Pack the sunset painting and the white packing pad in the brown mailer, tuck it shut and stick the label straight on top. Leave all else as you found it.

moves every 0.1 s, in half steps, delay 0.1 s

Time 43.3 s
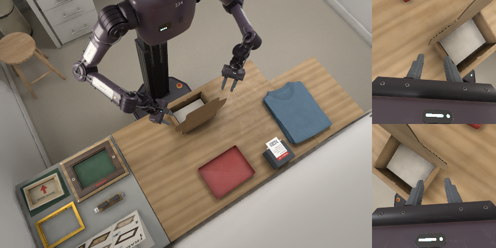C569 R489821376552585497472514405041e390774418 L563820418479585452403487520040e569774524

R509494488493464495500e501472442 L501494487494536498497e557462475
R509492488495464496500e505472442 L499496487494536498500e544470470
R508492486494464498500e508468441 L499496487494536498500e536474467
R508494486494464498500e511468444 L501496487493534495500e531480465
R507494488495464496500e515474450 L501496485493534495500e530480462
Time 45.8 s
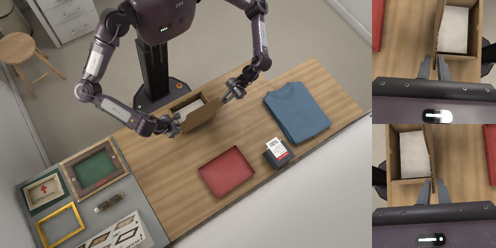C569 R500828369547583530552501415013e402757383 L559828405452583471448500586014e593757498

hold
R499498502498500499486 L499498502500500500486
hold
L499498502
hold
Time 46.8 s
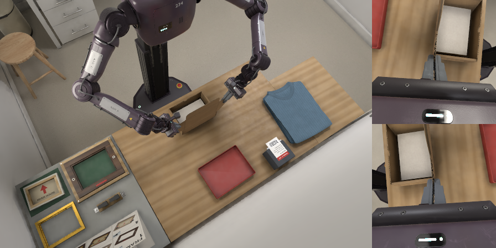C569 R500827369549583526546501411002e401757384 L559828405454583468442500582002e593757500

R497500514498534499500 L490498509498466499500
R497500514500536500500 L488498508498464499500
R497500514500538500500 L488498508500462500500
R499500515498538499500 L489498506500462500500
R499500515498538499500 L487500506498462499500
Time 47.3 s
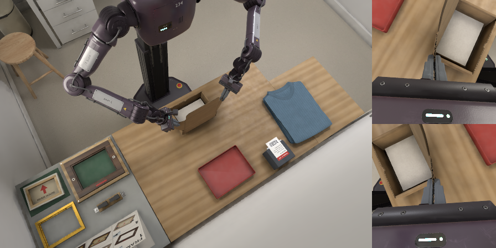C569 R499827372556583507513500401002e391756391 L557828408468583454418500558002e592756511

R501500515499536497500 L486500508496462499500
R501500515499536497500 L486500508496464499500
R501500515497538497500 L486500508497464501500
R501502515497538497500 L484500507496464500500
R501502515498536495500 L484500507494464500500
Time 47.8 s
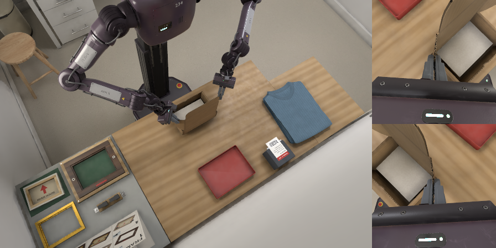C569 R498827376556582485478498403002e385756397 L554828409487582444403503525002e589756519

R502502518496536494500 L485502505494464500500
R502502518496536494500 L485502505494464500500
R502502518496534494500 L483502506492464499500
R502504516495536492500 L483502506491464501500
R504504519495534490500 L483502506489466500500
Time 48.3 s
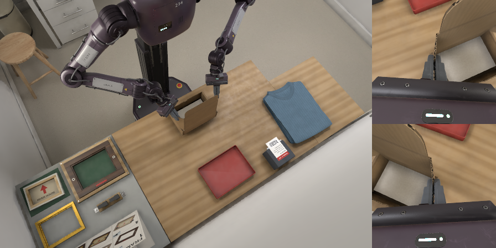C569 R499828380551578463445496416002e383761404 L550828411510578438401504489002e583762523

R502504518494534489500 L483504506487466499500
R502506518492534488500 L483506506484468498500e453550482
R501508520491532486500 L482508508482468497500
R498512523487528484500 L480510512480472497500
R495514524483524483500 L481514516477476493500
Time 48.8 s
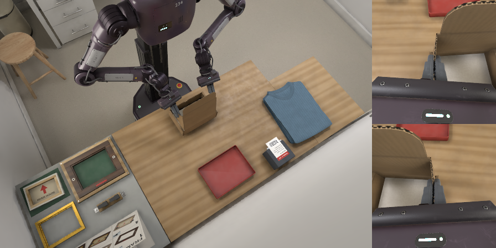C569 R499830385543569442421498439002e391773413 L546830413532569435409502458002e572774520

R492518525477520481500 L482516519471482491500
R488520525474514479500 L483520521468486488500
R486524525472508478500 L485522522469490486500
R488526521471504480500 L488524521470496484500e456516509
R488528519469502481500e520518542 L488526519469498481500e442516516
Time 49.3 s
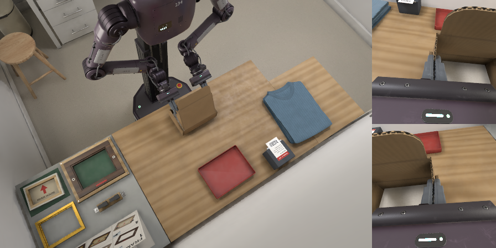C569 R496835391546544423413502450002e398781425 L541835418548544424416499446002e558782519

R489528517469502481500e524518561 L488528519469498481500e429516518
R489528517469502480500e532518572 L489530517469498481500e421516510
R489530517469502480500e545520573 L492530516469500481500e415516497
R490530513470502482500e561520571 L494532515470498482500e411518481
R491530512472502483500e574518563 L495530513473498485500e409516463
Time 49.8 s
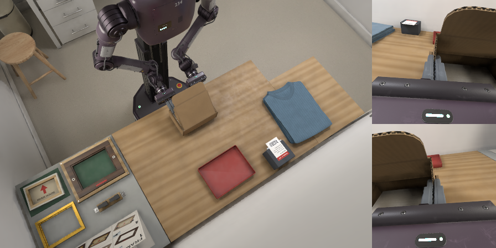C569 R494843395550513414414503450002e406786441 L539843422553512416416498447002e539786521

R493522508479502488500e569512548 L496522511478498489500e425510460
R495514507488500493500e550506532 L497516507488498493500e446506468
R499506504 L499508504
R499502502
L499500502
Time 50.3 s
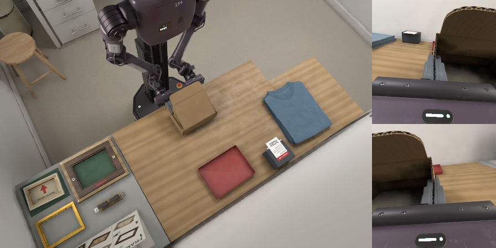C569 R493848397551493414414503449002e420789452 L537848424553493416415498447002e522789513

hold
R500498500 L499500502500500500524
hold
hold
hold
L500498500
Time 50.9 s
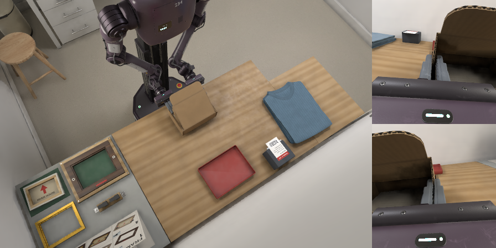C569 R493848397551494414414503449002e420789452 L537848424553494416415498447016e522789513

hold
L499498504498500499503
L487500523e482494512
L478500541501500503516e476488534
L490492543507506505500e517480567
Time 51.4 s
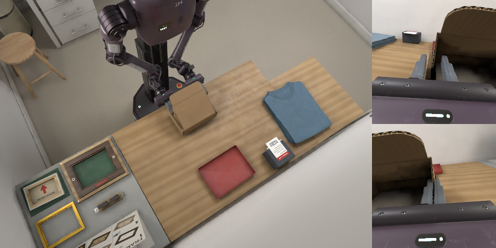C569 R493848397551494414414503449002e420789452 L536848426553493416415498447029e520789514

L512480537512514507523e568472591
L533470526517520511500
L546464514520524514528
L551462507523524513500
L548462504523524513520
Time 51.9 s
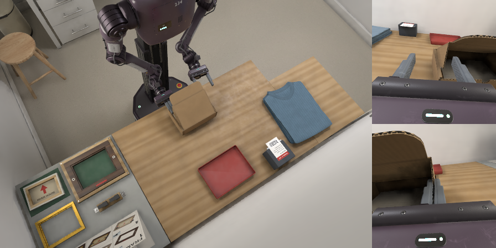C569 R493848397550494414414503449002e420789452 L541843434541509409409496458080e541779536

L543464495522526515500
L539466483522526515507
L535470471521524512500
L528474461523524513500
L524478449523524513500
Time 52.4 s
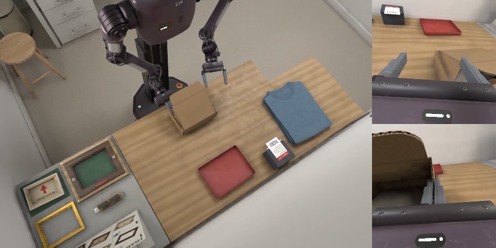C569 R493848397550494414414503449002e420789452 L553833431516533407403490479107e573759541

L519480441523526513500
L516482437523526513500
L512484440523524513500
L502490445523524513500
L492498450525524514500
